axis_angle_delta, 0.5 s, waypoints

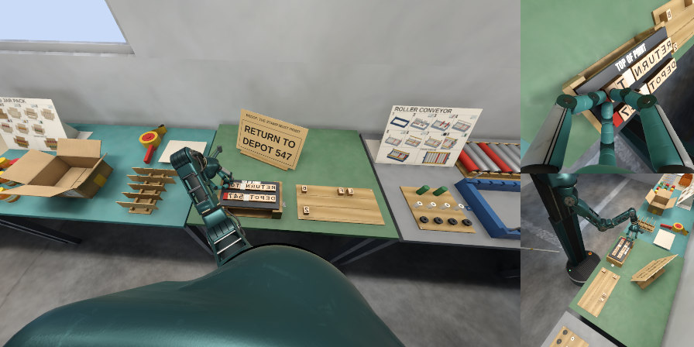R 455 267 932, 12 -51 -85, -75 -61 26, 9, tips 0 -11 151, 13 7 152, -11 6 151. Base. Camera 99 18 1555, 57 16 -80, 27 -96 0

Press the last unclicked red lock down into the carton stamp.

position: -0.2 -0.1 0.7; rotation: -0.35 0.94 0.01 0.8; gripper: 1.6; thumb: 0.0 -0.8 0.4; index: 0.1 0.0 0.0; middle: -0.3 0.2 0.2
base: 0.0 0.0 0.0
